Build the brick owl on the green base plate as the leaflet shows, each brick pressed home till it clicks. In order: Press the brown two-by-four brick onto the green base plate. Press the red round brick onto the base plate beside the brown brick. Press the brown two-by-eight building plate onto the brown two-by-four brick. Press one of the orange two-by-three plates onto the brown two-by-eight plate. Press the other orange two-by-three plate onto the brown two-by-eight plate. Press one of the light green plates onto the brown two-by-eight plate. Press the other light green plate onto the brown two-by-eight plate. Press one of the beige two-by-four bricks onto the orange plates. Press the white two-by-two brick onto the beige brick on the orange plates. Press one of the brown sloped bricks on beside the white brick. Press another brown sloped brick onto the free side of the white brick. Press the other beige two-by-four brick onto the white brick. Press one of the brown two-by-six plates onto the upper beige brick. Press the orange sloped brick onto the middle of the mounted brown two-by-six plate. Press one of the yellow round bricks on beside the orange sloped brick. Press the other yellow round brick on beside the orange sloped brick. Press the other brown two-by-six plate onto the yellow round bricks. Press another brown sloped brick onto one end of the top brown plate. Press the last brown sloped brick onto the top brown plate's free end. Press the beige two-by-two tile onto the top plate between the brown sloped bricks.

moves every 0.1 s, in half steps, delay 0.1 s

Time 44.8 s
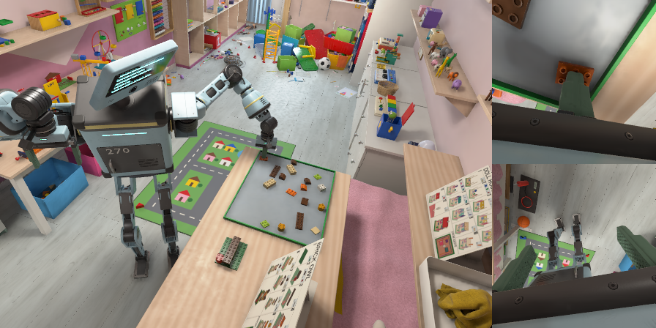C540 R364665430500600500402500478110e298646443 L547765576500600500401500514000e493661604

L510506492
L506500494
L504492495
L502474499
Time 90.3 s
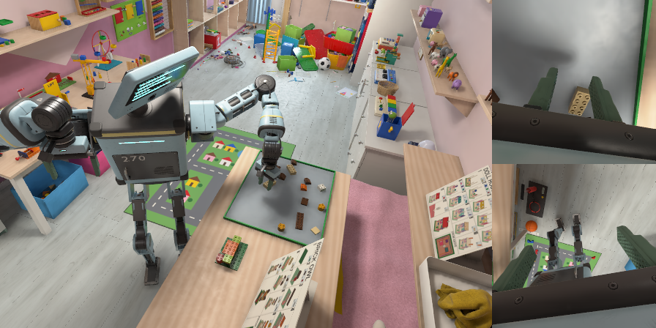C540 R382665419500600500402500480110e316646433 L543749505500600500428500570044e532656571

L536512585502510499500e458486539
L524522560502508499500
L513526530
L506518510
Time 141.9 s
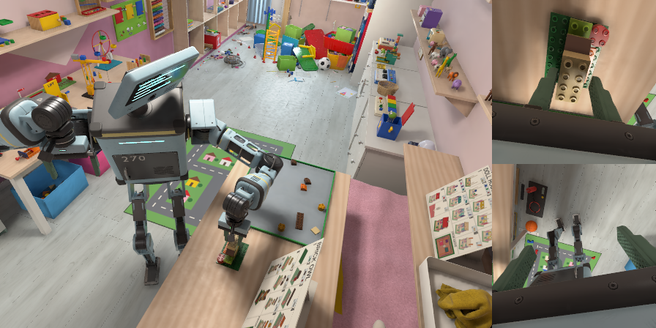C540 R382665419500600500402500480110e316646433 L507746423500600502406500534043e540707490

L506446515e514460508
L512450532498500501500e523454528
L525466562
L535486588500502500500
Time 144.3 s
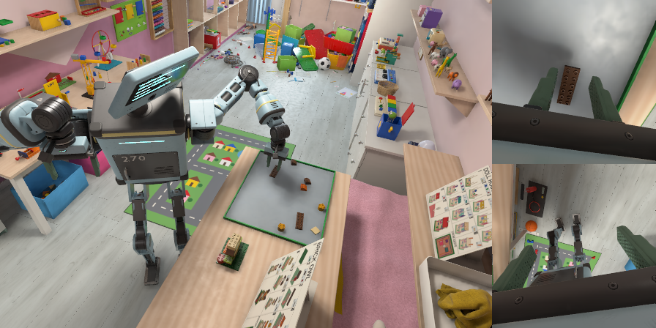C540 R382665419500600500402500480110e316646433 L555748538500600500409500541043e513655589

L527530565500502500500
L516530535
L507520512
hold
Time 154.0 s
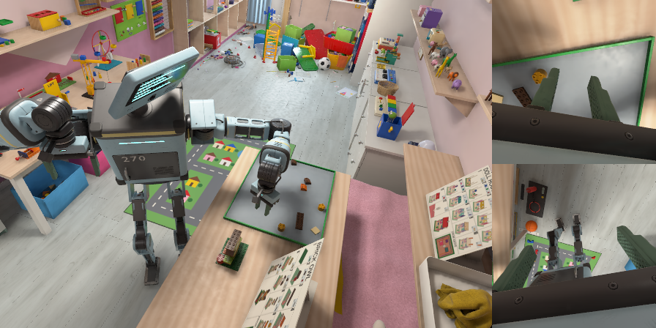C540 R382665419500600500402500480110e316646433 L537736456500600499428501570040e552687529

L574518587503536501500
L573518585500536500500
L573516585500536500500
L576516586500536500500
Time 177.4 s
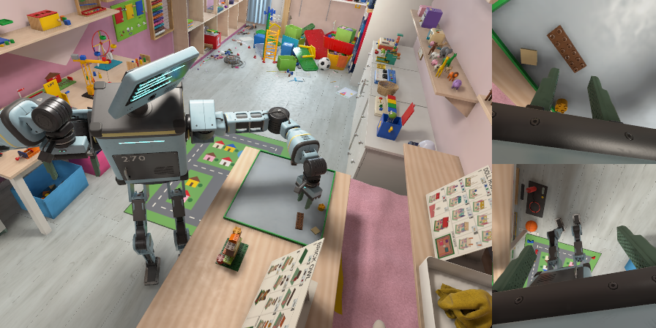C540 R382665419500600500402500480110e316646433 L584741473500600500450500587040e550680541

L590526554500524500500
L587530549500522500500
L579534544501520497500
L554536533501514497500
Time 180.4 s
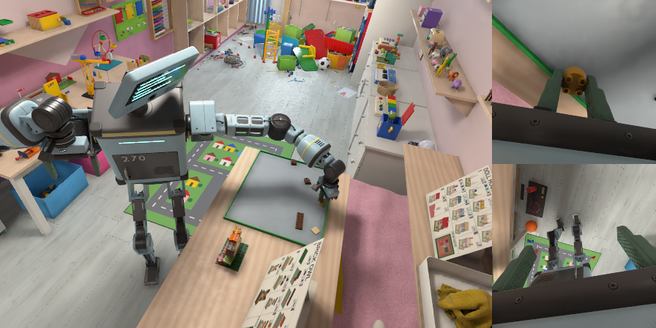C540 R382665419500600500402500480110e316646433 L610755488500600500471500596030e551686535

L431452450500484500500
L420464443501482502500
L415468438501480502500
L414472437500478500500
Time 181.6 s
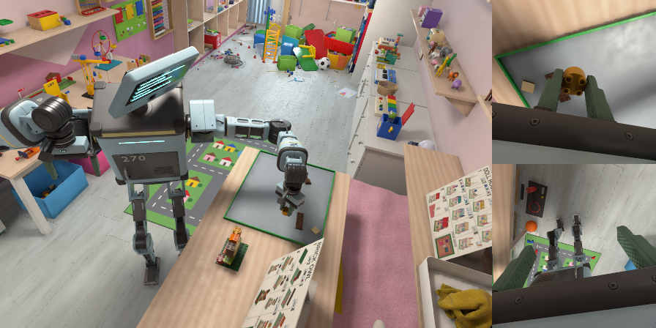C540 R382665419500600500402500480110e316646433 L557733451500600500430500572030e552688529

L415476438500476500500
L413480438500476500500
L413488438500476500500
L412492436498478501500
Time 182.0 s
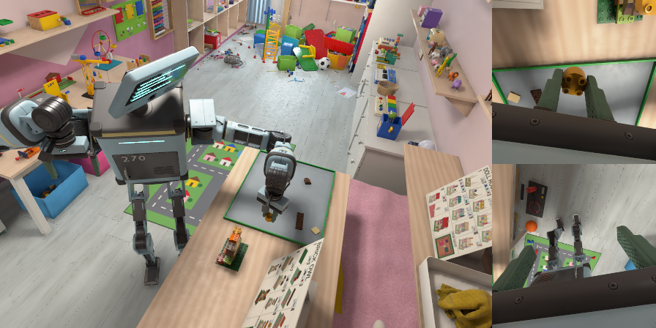C540 R382665419500600500402500480110e316646433 L539729438501600500419500558030e551693514

L412494436498478501500e478512418
L413498438500478500500e477492421
L415500438500480500500e473488423
L417506442500482500500e469490428
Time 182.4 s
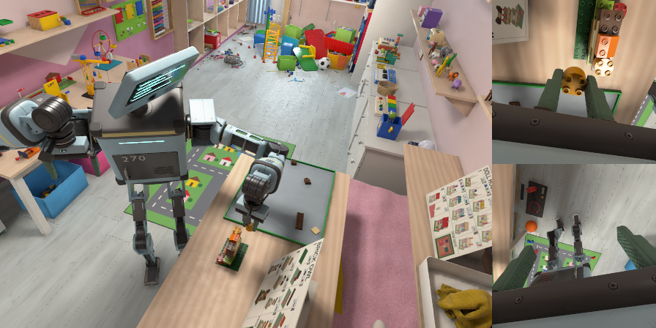C540 R382665419500600500402500480110e316646433 L519728424501600500410500544030e546695496

L425512447500484500500e469488435
L448520463498488501500
L472526479
L490518492498498501500
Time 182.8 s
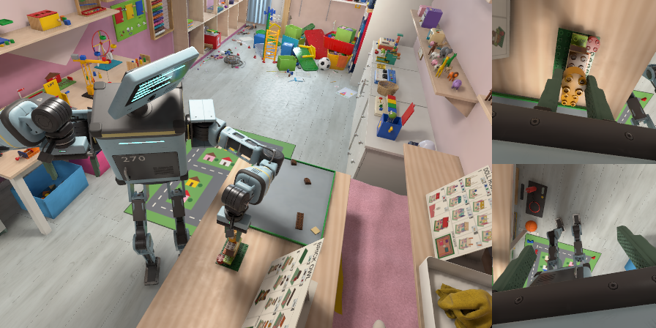C540 R382666419500600500402500480110e316646433 L506731415501600500406500534030e539693482

hold
hold
hold
L499512498503500501500
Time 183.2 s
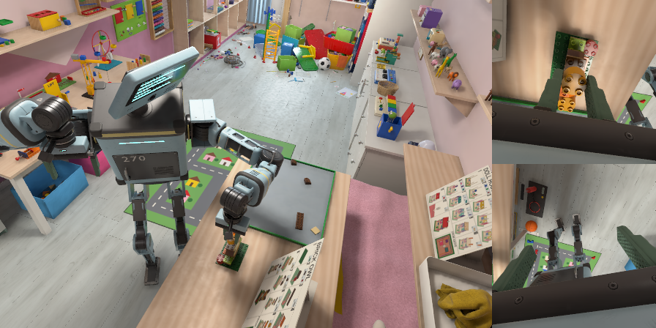C540 R382665419500600500402500480110e316646433 L505732414500600500406500534030e539695481

L498524497
L497528499
L498522501
L501516502
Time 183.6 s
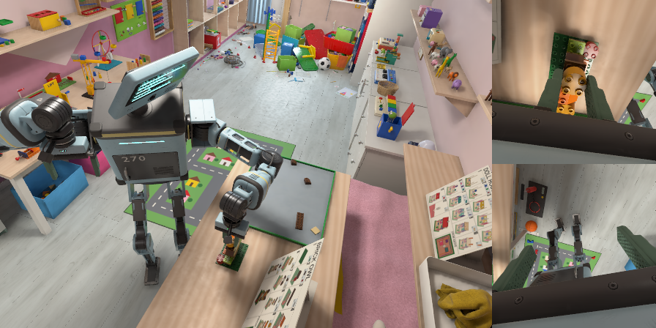C540 R382665419500600500402500480110e316646433 L504737414500600501406500534030e538696481

L501512502
L501508502
L500504500
hold
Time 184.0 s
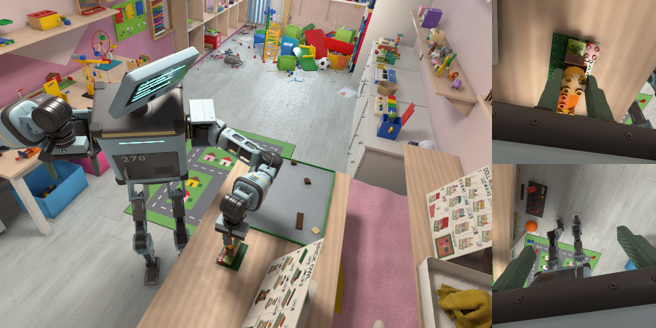C540 R382665419500600500402500480110e316646433 L505739414500600501406500534030e538697482

L500500500
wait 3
L501502502
hold
L500504500
L500504500
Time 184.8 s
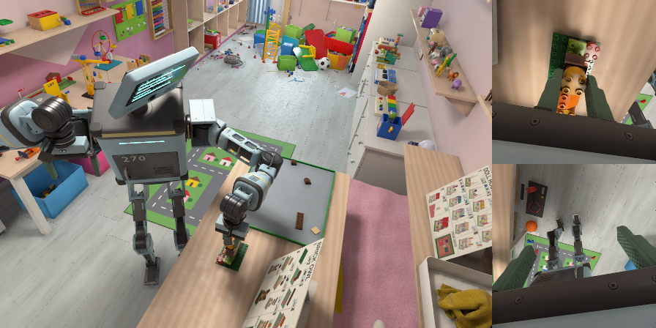C540 R382665419500600500402500480110e316646433 L505740414500600501406500534030e539698482

L500506500
L500510500
L500514500
L500520500
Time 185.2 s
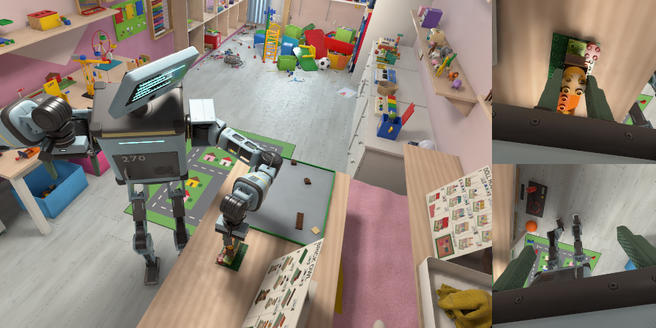C540 R382665419500600500402500480110e316646433 L505740414500600500406500534030e539698482

L500524500
hold
hold
L501510502
L501502502502498499513
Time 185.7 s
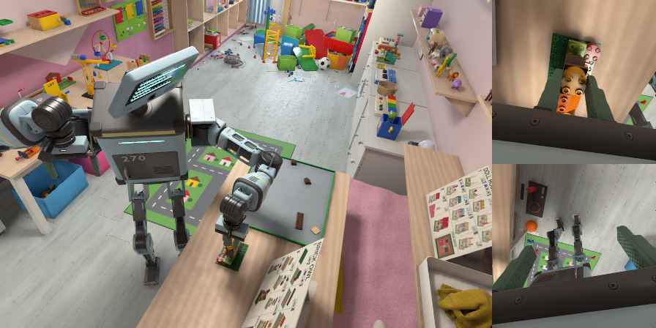C540 R382665419500600500402500480110e316646433 L505741414500600500406500534030e539698482

L500500500
L500498500500500500500
hold
L500494500
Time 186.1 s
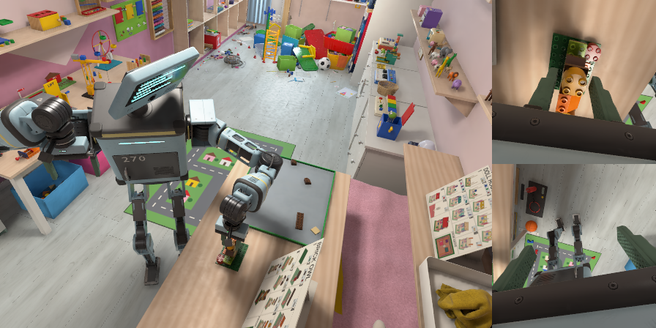C540 R382665419500600500402500480110e316646433 L505741414500600501406500533043e539698482

L500478500
L503456501
L511446507
L524448518
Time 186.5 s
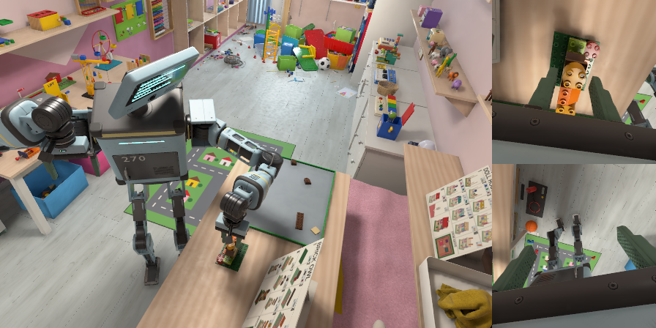C540 R382665419500600500402500480110e316646433 L505736414500600501406500533043e539697482

L551464535500498500500
L573482550500496500500
L585496559500496500500e537486583
L587504562500496500500e532482583
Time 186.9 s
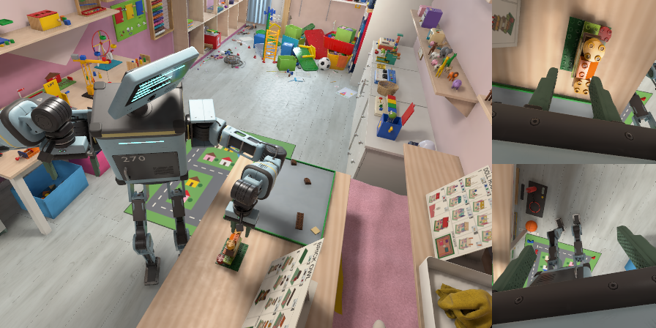C540 R382665419500600500402500480110e316646433 L515728421500600500405500532043e544693490

L588508564500496500500
L588512564500496500500
L589514561500496500500
L589520561500496500500
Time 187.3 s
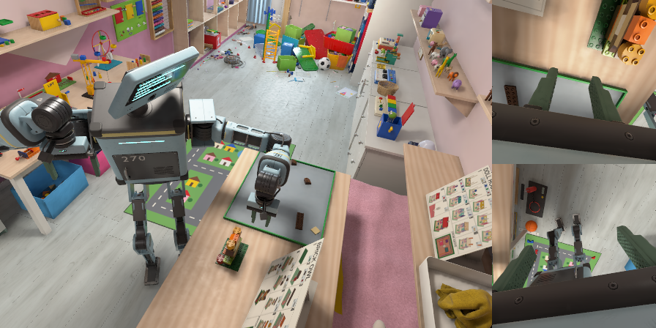C540 R382665419500600500402500480110e316646433 L534730435500600500404500529043e550690509

L588526560500496500500
L585530559500496500500
L584536560500496500500
L584538560502496499500
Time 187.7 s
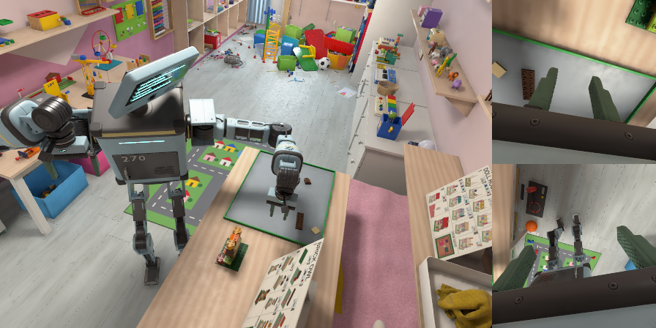C540 R382665419500600500402500480110e316646433 L554735447500600500404500526043e552688524

L584540560502496499500
L583540558500496500500
L582544556
L574548552499498498500
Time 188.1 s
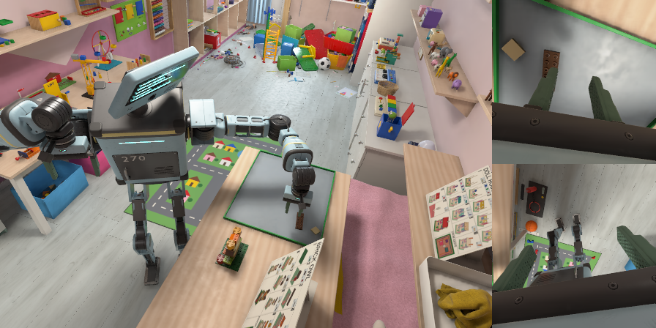C540 R382665419500600500402500480110e316646433 L572743460500600500403500524043e551685534

L551544535499498498500
L526538520500498500500
L509522507
hold
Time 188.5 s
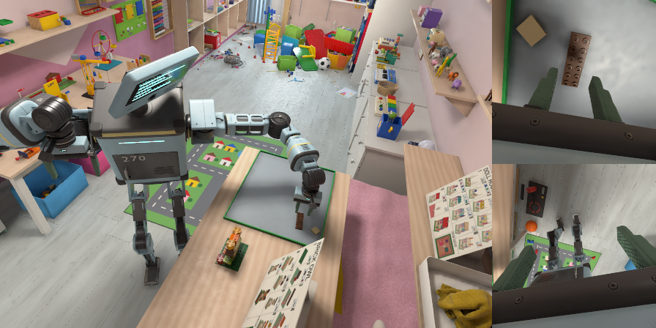C540 R382665419500600500402500480110e316646433 L583753468500600500403500522043e551685537

hold
hold
hold
L496518498500498500500
L494534497
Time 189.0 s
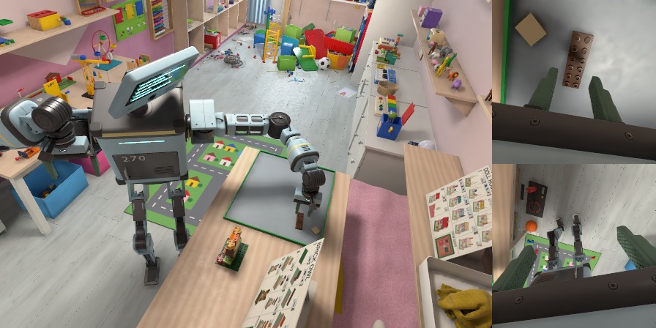C540 R382665419500600500402500480110e316646433 L584754468500600500402500522043e551685537

L495544499
L499544498
L500536500
L501528502
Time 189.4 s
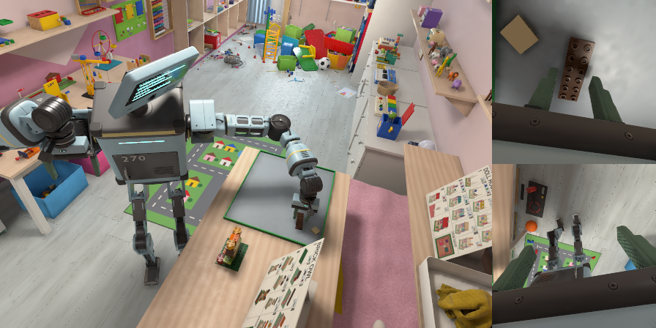C540 R382665419500600500402500480110e316646433 L583763468500600500402500521043e551686535

L500516500
L500508500
L500504500
hold
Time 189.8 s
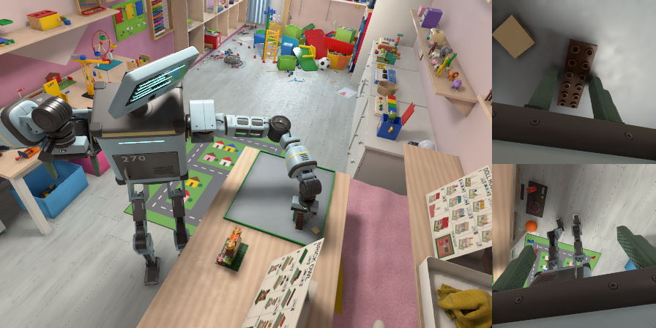C540 R382665419500600500402500480110e316646433 L583766468500600500402500521043e551687534

hold
L500500500500498500460
L500500500500498500460
L500500500500500500460
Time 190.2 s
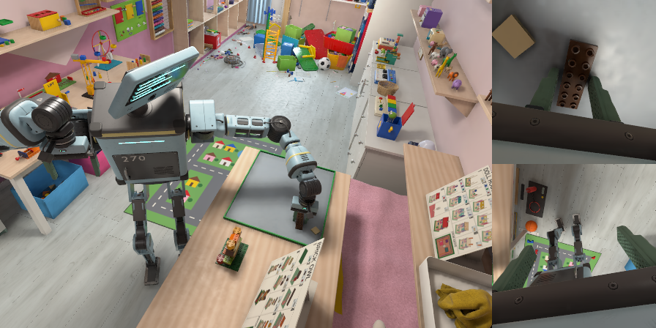C540 R382665419500600500402500480110e316646433 L583767468500600500402500520034e551688534

hold
hold
hold
L500478500
L497454499
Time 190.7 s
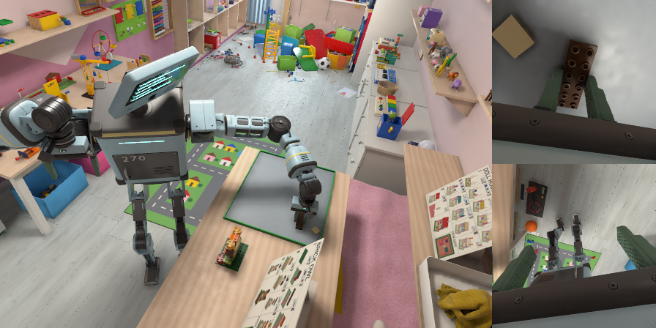C540 R382665419500600500402500480110e316646433 L583766468500600500402500521031e551688534

L490434494
L478428485500502500500
L458428471
L439434459500504500500
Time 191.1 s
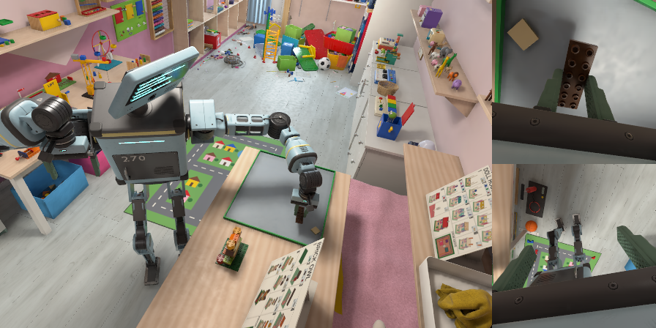C540 R382665419500600500402500480110e316646433 L579752466500600500402500521031e551685537

L429442454
L423448452501504502500
L421450451501504502500
L421454449500504500500
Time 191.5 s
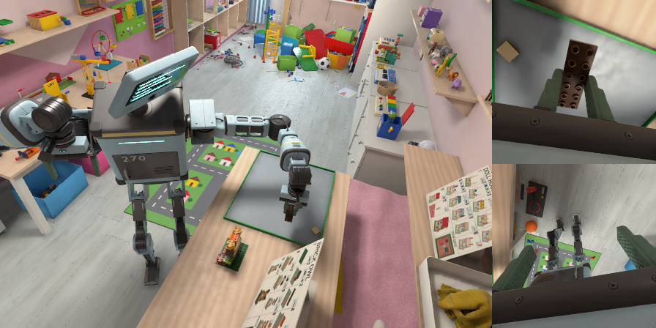C540 R382665419500600500402500480110e316646433 L563739456500600500403500524031e551685533

L419458448500504500500e503508450
L418464446500504500500
L415472446500504500500
L413484447501504502500
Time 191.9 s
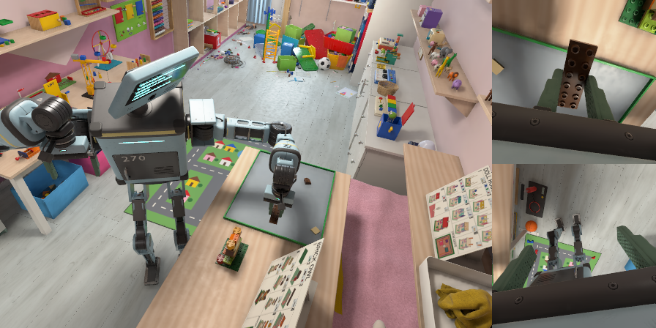C540 R382665419500600500402500480110e316646433 L546731445501600500404501527031e552687523

L413488447501504502500
L412494445500506500500
L412498445e482508422
L413500447498504501500
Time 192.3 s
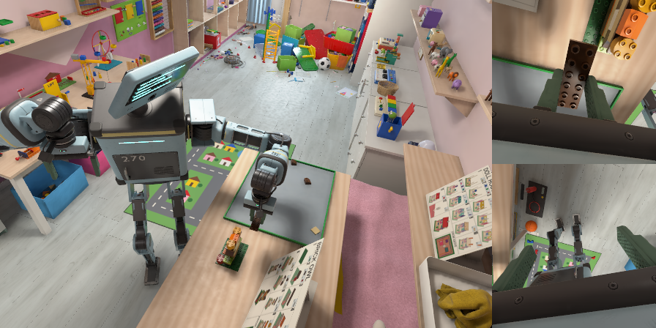C540 R382665419500600500402500480110e316646433 L526729434500600500405500530031e549691507

L416506447
L426514453500502500500
L449522468500502500500
L472526484
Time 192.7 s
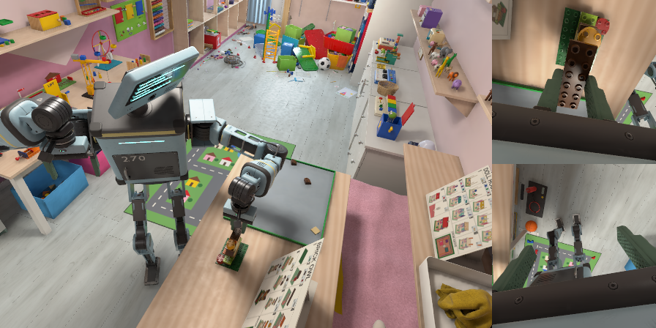C540 R382665419500600500402500480110e316646433 L509730423500600500405500532031e544693491

L490518494
hold
hold
hold
L500506500
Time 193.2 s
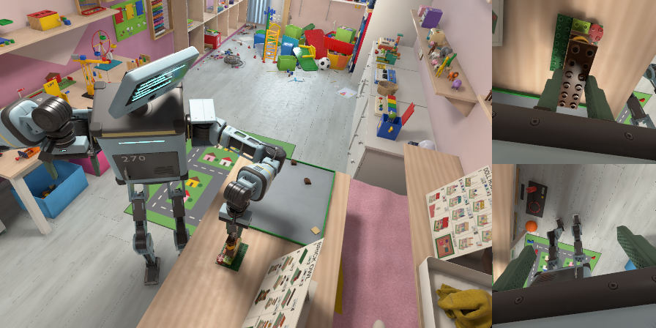C540 R382665419500600500402500480110e316646433 L507733422500600500405500532031e542695488

L502512499502500499500
L502512499
L500508500
hold
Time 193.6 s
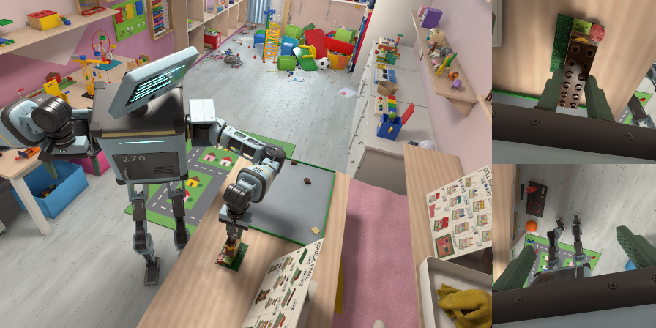C540 R382665419500600500402500480110e316646433 L507735422501600501405500532031e542696488

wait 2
L500502500
L500504500
L500504500
hold
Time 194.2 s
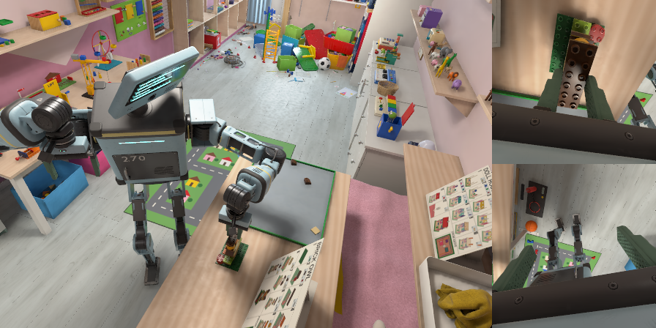C540 R382665419500600500402500480110e316646433 L507736422501600501405500532031e542696488

L501502502
L502502503
L501512502
L500522500
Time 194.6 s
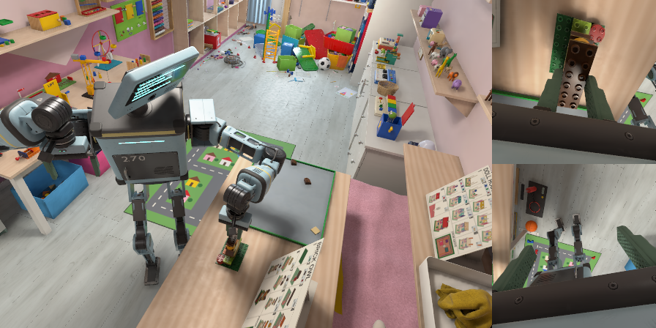C540 R382665419500600500402500480110e316646433 L507736422501600501405500532031e542696489

L500530500
L500536500503500501500
L500534500
hold
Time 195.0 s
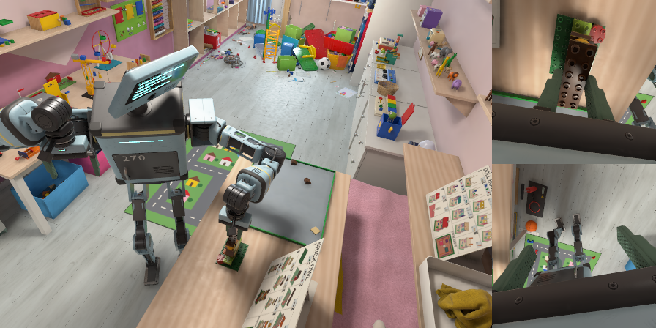C540 R382665419500600500402500480110e316646433 L507737422501600500405501532031e542697489

hold
L500516500
L500504500503500501513
L500500500
hold
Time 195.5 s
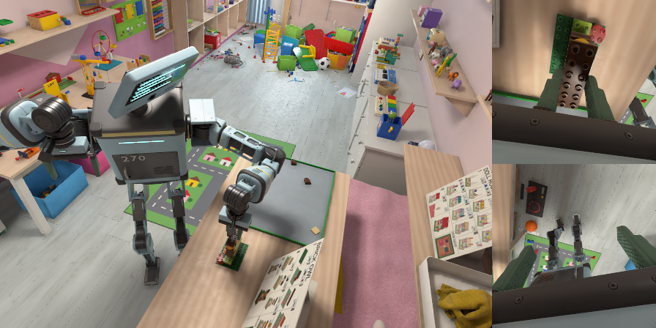C540 R382666419500600500402500480110e316646433 L508738422501600501405501532037e542697489

hold
L500494500
L500478500
L502460503500498500500
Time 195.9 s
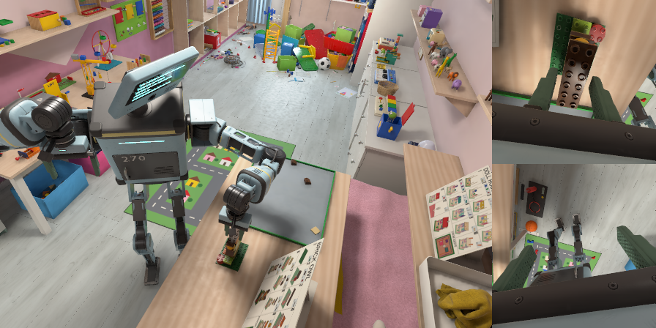C540 R382665419500600500402500480110e316646433 L507737422501600501405500532044e542697488

L510452517500492500500e510476513
L519458537500486500500e517476534
L535474563500478500500e527482563
L545490585500472500500
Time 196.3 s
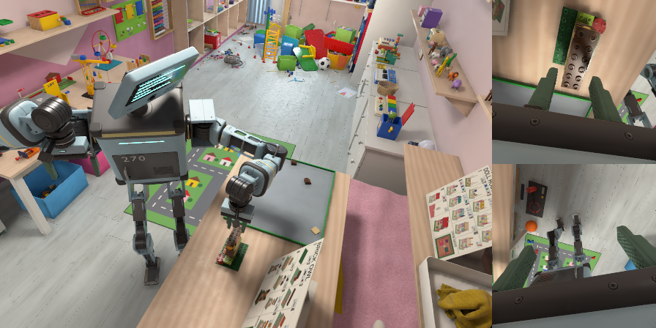C540 R382665419500600500402500480110e316646433 L510728426501600501404500527044e544693491

L550504594501470502500
L551506595498470501500
L549510596500470500500
L549512596500466500500
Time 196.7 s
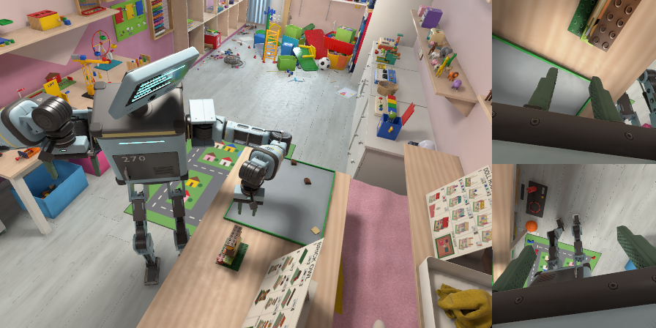C540 R382665419500600500402500480110e316646433 L520727445500600500400500506044e551689513

L550514594501466502500
L550514594501466502500
L548514595500464500500
L548516595502464499500
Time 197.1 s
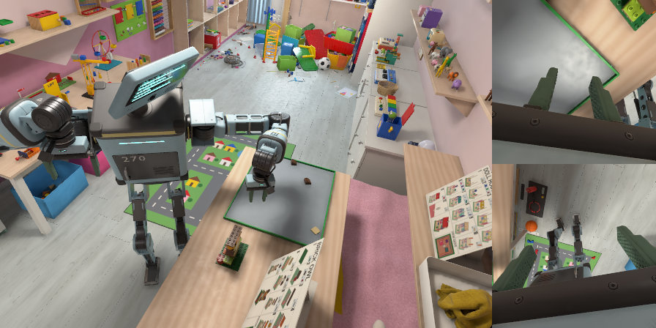C540 R382665419500600500402500480110e316646433 L531730465500600500402500480044e550682540

L548516595502464499500e461466599
L550516594500464500500
L549516592500464500500
L551518595501464502500
